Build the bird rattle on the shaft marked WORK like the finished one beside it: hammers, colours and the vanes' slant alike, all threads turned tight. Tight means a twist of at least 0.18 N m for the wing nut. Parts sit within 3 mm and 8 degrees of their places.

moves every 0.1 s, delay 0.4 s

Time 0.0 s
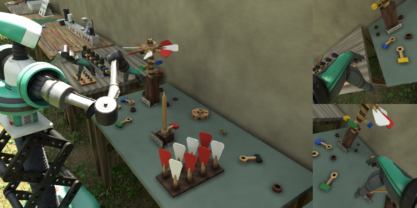C529 R462656582500600500572500569096t515488623i521606624m504606625r487607622l472604602e444639485 L380672658500600500428500431096t515512623i521394624m504394625r488393622l472396602e289668642

hold
Rm500498500
Ri498500500m500481499r500489501l500498501
Ri496500500m500456485r500458494l502476507
Ri495500500m502444462r502436467l506446496
Rm502457456r503447447l507438468
Ri498500500m502481467r502475452l504461454
Rm501495486l502487462
Rm500498493l500501484
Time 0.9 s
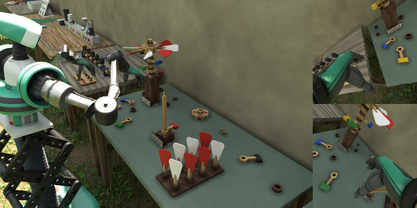C529 R462656582500600500572500569081t515488623i518606624m504563611r488565615l474579609e444639485 L380672658500600500428500431096t515512623i521394624m504394625r488393622l472396602e289668642

Ri499499500m500500495r500500498l501500495
R499505505502500502500t500506501i499494501l501500497
R499514514504500504500t500511501i500489501
R498524524506500506500t500512501i500486501
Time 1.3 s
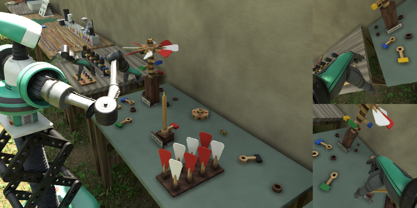C529 R462656582500600500572500569072t515488623i516605624m506543578r490540567l478539562e444639485 L380672658500600500428500431096t515512623i521394624m504394625r488393622l472396602e289668642

R497531532508500508500t500513500i500487500
R496536536509500509500t500513500i500488500
R496538538509500509500t500506500i500495500
R495539537509500509500t500506500i500496500
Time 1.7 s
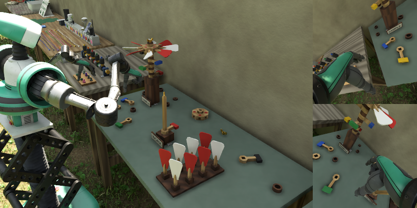C529 R462660586496600504572500569060t515496624i515596625m506544574r490540567l479539560e444640486 L380672658500600500428500431096t515512623i521394624m504394625r488393622l472396602e289668642

R496539536510501508500t500510500i500490500m500500499r500501498l500500499
R496541535509501508500t500502500i500498500m500500501r500501500l500500501
R496543534509500508500t500507500i500493500m500499500r500500499l500500499
R497544531508500507500t500497500i500504500m500500501r500500501l500500501
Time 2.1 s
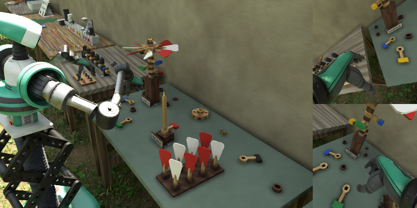C529 R460675602483597516572501569041t515508624i515584625m506544574r490540566l479539560e443649493 L380672658500600500428500431096t515512623i521394624m504394625r488393622l472396602e289668642

R497545526507501506500t500498500
R498540520506501505500e486519514
R499531513505500504500
R500518507
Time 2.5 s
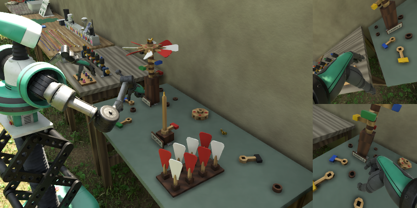C529 R458695619470591530572501569031t515515624i515578625m506543574r490540566l479539559e438661504 L380672658500600500428500431096t515512623i521394624m504394625r488393622l472396602e289668642

R500507502
hold
hold
hold
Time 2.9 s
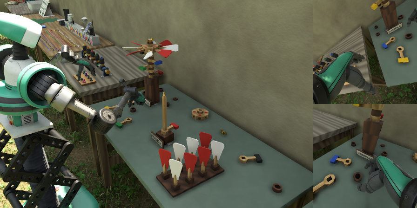C529 R458708626465587535572501570036t515511624i515582625m506544575r490540566l478539560e434666509 L380672658500600500428500431096t515512623i521394624m504394625r488393622l472396602e289668642

R500500500
R499501501
R495506507
R491511513
R492515512
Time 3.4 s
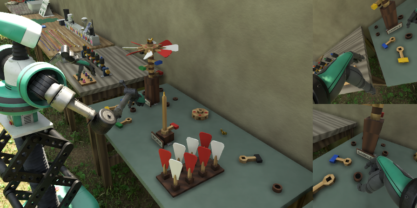C529 R458709626465587536572500569036t515511624i515582625m506544575r490540566l478539560e434667509 L380672658500600500428500431096t515512623i521394624m504394625r488393622l472396602e289668642

R494514507
R498508502
R499502500
R500500500
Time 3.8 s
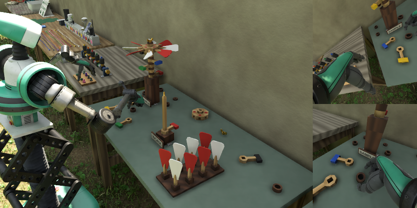C529 R455713630465587536572500569036t515511624i515582625m506544575r490540566l478539560e432668513 L380672658500600500428500431096t515512623i521394624m504394625r488393622l472396602e289668642

hold
R500500500
R500502500
R500505499
R500506499
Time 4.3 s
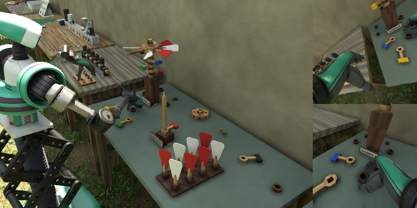C529 R454715631465587536572500569036t515511624i515582625m506544575r490540566l478539560e431669514 L380672658500600500428500431096t515512623i521394624m504394625r488393622l472396602e289668642

R500505500
R500505500
R500505500
R500505500
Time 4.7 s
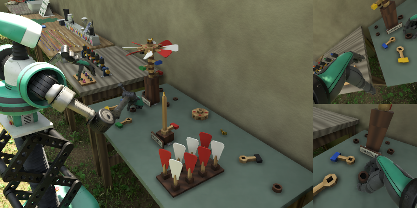C529 R454717631465587536572500569036t515511624i515582625m506544575r490540566l478539560e431669514 L380672658500600500428500431096t515512623i521394624m504394625r488393622l472396602e289668642

R500505500
R499506500
R499505500
R499500500
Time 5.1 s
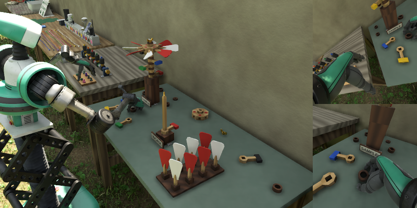C529 R455719631465587536572500569036t515511624i515582625m506544575r490540566l478539560e431670514 L380672658500600500428500431096t515512623i521394624m504394625r488393622l472396602e289668642

Rt499500500
hold
hold
hold
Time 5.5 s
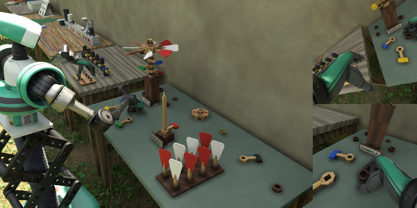C529 R455720631465587536572500569037t516511624i515582625m506544575r490540566l478539560e430670515 L380672658500600500428500431096t515512623i521394624m504394625r488393622l472396602e289668642

hold
R500499500
R501498501
R501497501
hold
R500498500
hold
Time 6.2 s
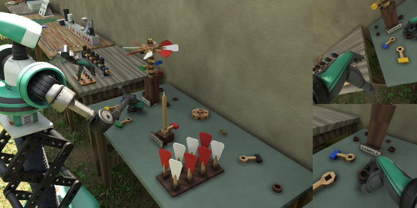C529 R454720631465587536572500569037t515511624i515582625m506544575r490540566l478539560e430670515 L380672658500600500428500431096t515512623i521394624m504394625r488393622l472396602e289668642

Rt500505500i500495500
hold
Ri500495500
Rt500504500i500495500
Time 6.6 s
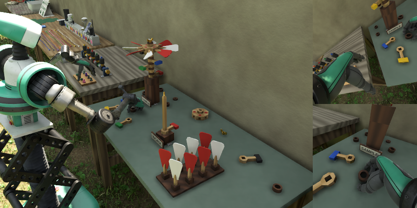C529 R455719631465587536572500569037t515511624i515582625m506544575r490540566l478539560e431670515 L380672658500600500428500431096t515512623i521394624m504394625r488393622l472396602e289668642

Rt500504500i500495500
Ri500495500
Rt500504500i500495500
Rt500504500i500495500
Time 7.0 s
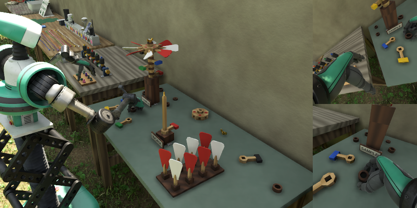C529 R455719631465587536572500569030t515516624i515577625m506544575r490540566l478539560e431670515 L380672658500600500428500431096t515512623i521394624m504394625r488393622l472396602e289668642

Rt500504500i500495500
Rt500501500i500498500
Rt500505499i500494499m500500498r500500498l500500498
R500500500t501510498i501490498m500500497r500500497l501500497
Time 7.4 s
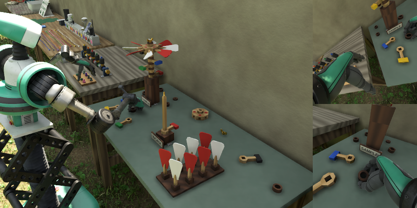C529 R455719631465587536572500569023t515520624i515571625m506544575r490540566l478539560e431670515 L380672658500600500428500431096t515512623i521394624m504394625r488393622l472396602e289668642

Rm500500497
Rt500512498i501489497m500500497r500500497l501501497
Ri501488497m500500497r500500497
Rm500500497l501500498
Rt501512498i501489498m500500497r500500497l500500498
R499492499501501500500
R497480498501502500500m500500497r500501497l500500498
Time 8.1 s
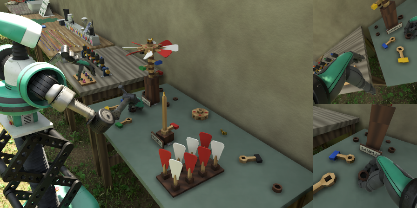C529 R455719631465587536572500569020t515521624i515569625m506544571r490540563l479540556e431670515 L380672658500600500428500431096t515512623i521394624m504394625r488393622l472396602e289668642

R492465496500504500500
R487452493500507501500t501511498m500500497r500501498l500501498
R485444488500511501500t501512498i502488497m500500497r500501498
R487441483500512501500m500501498e505495487
R491441479500513501500m500501498r500501499l500501499
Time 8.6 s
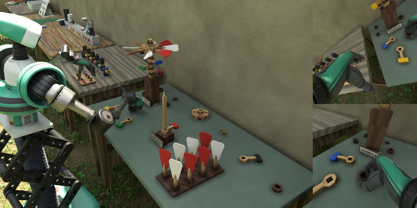C529 R454716631466586537573500568020t515522624i515569626m506544567r490540559l479540554e431669513 L380672658500600500428500431096t515512623i521394624m504394625r488393622l472396602e289668642

R494443475500514501500r499501499l500501499
R498444471500514501500
R502446468500514501500
R506448465501514501500e509486488
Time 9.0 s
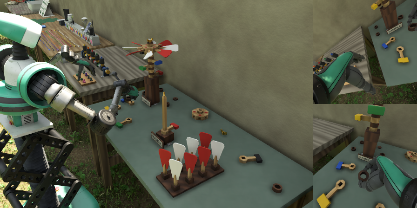C529 R449693626471586542582500557020t515522624i515569626m506544563r490541557l478541552e433667507 L380672658500600500428500431096t515512623i521394624m504394625r488393622l472396602e289668642

R509450463501514501500e508486487
R512453460500513501500e508483485
R516455458500512501500e508481482
R519458457501511501500
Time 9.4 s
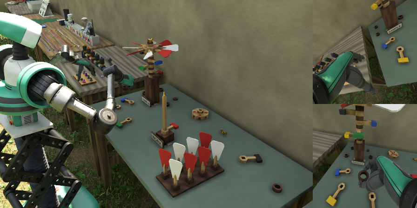C529 R448669615480585548592500539020t515522624i515569625m506545562r490542556l478542551e437662502 L380672658500600500428500431096t515512623i521394624m504394625r488393622l472396602e289668642

R521461456501510501500
R524464454500508501500e501480471
R527467453499507500500e498481468
R531472453499505500500e494483466
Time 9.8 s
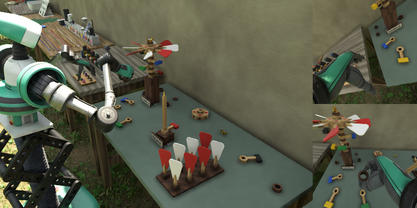C529 R453649598489584553598501520020t515522624i515569625m506545562r490542556l478542551e440655495 L380672658500600500428500431096t515512623i521394624m504394625r488393622l472396602e289668642

R534476453e491489469
R537482454499500500500e489499476
R540489455499498499500e488507484
R544497458498495499500e489512490
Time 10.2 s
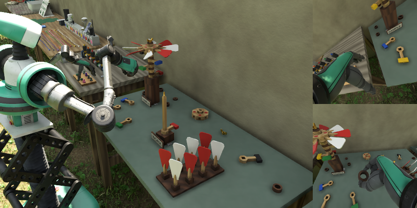C529 R463634578495584555600501507020t515522624i515569625m506545562r490542556l478542551e440646482 L380672658500600500428500431096t515512623i521394624m504394625r488393622l472396602e289668642

R548507461498493499500e492512495
R550517468498492499500e494511498
R549527476498492498500e496508501
R543528484498493498500e498505502
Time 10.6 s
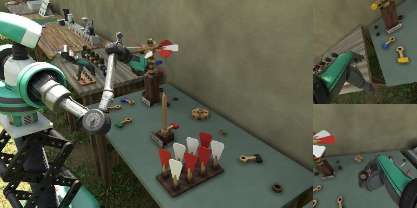C529 R480626556495584554600501507020t515522624i515569625m506545562r490542556l478542551e434647471 L380672658500600500428500431096t515512623i521394624m504394625r488393622l472396602e289668642

R532525491498495499500
R520517496499497499500
R509507499
hold
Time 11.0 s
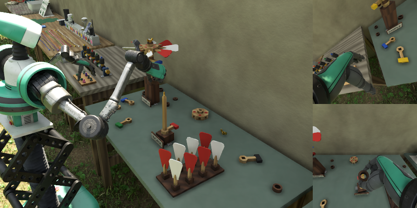C529 R498633543490585551598500518020t515522624i515569625m506545562r490542556l478542551e433650471 L380672658500600500428500431096t515512623i521394624m504394625r488393622l472396602e289668642

hold
R499500500
hold
R498501506
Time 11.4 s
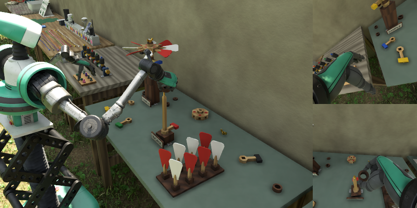C529 R507640540488586549597500523020t515522624i515569625m506545562r490542556l478542551e433650472 L380672658500600500428500431096t515512623i521394624m504394625r488393622l472396602e289668642

R495504516
R493508521
R493514519
R496520512
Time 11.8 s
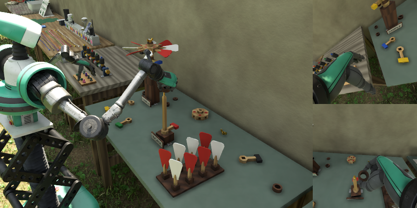C529 R507640540489586549597500523020t515522624i515569625m506545562r490542556l478542551e433650471 L380672658500600500428500431096t515512623i521394624m504394625r488393622l472396602e289668642

R498525505e493515502
R499528501e491517501
R500529500e490516500
R500533500e488516499
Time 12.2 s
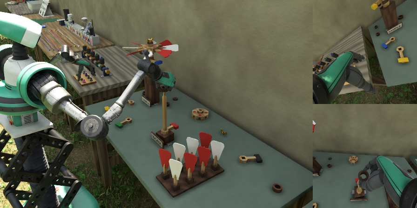C529 R505644547489586549597500523020t515522624i515569625m506545562r490542556l478542551e433651473 L380672658500600500428500431096t515512623i521394624m504394625r488393622l472396602e289668642

R500543500e484519499
R500551500e482520499
R500554499e481520500
R500555499e482519501
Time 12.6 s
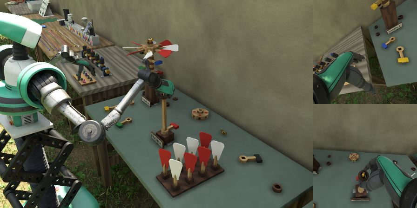C529 R504656549489586549597500523020t515522624i515569625m506545562r490542556l478542551e429658473 L380672658500600500428500431096t515512623i521394624m504394625r488393622l472396602e289668642

R500554500e483517502
R499548500e486513503
R499537499e490510503
R500528499e493507503
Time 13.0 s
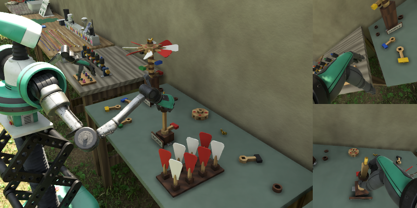C529 R505679549489586549597500523020t515522624i515569625m506545562r490542556l478542551e420668473 L380672658500600500428500431096t515512623i521394624m504394625r488393622l472396602e289668642

R500522500e495506503
R500514500
hold
R500501500
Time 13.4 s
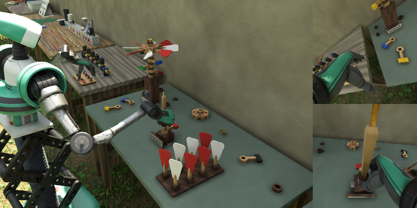C529 R504698549489586549597500523020t515522624i515569625m506545562r490542556l478542551e415673474 L380672658500600500428500431096t515512623i521394624m504394625r488393622l472396602e289668642

hold
hold
R500499499t500506499i500494499
Rt499500500i500499500
